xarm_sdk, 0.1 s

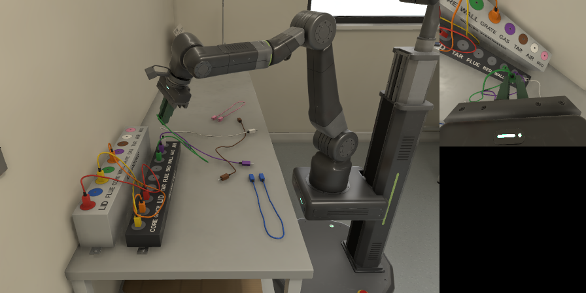R 654 141 190, 39 -14 -91, 53 -78 34, 13. Base. Camera 494 1053 567, -1 -89 -46, -100 1 0
arm.set_servo_cartesian([654.1, 141.1, 190.3, 159.4, -13.4, 39.1])
arm.set_gripper_position(99)
base.move(0.0, 0.0, 0.0)

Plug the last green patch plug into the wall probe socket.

arm.set_servo_cartesian([666.8, 181.0, 188.0, 160.9, -20.6, 33.2])
arm.set_gripper_position(0)
base.move(0.1, 0.0, 0.0)
